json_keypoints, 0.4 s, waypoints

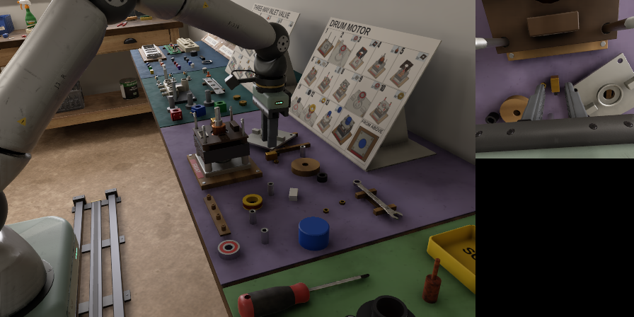R 597 219 54, -5 0 -100, 3 100 0, 29. Camera 300 -566 442, 24 86 -46, 95 -30 -7
{"arm": {"points": [603.6, 218.6, 174.2, 596.6, 194.3, 54.4, 598.0, 242.8, 54.3]}}

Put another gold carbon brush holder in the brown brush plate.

{"arm": {"points": [602.4, 218.8, 140.8, 595.5, 194.5, 21.0, 596.8, 243.0, 20.9]}}
